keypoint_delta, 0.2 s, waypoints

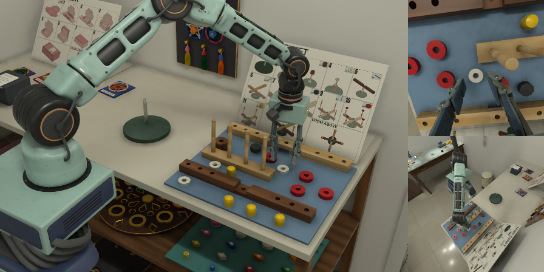R 226 767 1111, 1 100 0, -91 1 42, 46. Base. Camera 1610, 0 54 84, 100 0 0

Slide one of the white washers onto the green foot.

R500523500500500501500500499 B500500500
